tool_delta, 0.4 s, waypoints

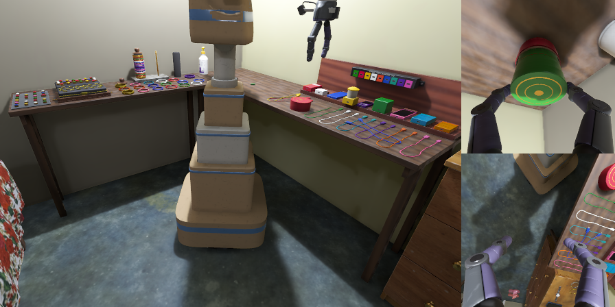R 280 109 856, 0 100 0, 65 0 76, 89, tips 0 -53 146, 0 53 146. L -17 302 1930, 14 93 35, -92 0 39, 84, tips 0 52 146, 0 -49 146. Base. Camera 1142, 1 49 87, 100 -3 0

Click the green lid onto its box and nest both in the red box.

R500500500500500500501t500500500i500500500 L509500522499500500485t500482499i500526497 B500500500
